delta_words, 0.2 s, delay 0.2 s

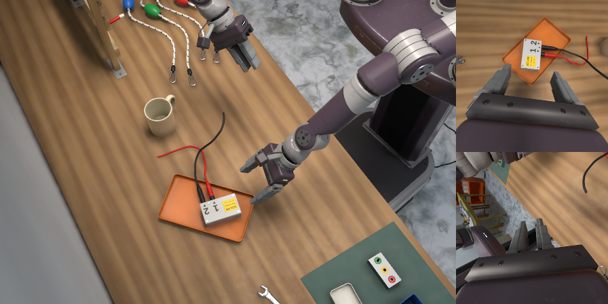R 11 1071 812, 49 77 -41, -78 60 17, 21. L 8 1220 546, -62 76 -18, -26 2 97, 82. Camera 1350, -4 88 46, 100 4 0

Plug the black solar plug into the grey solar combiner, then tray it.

done
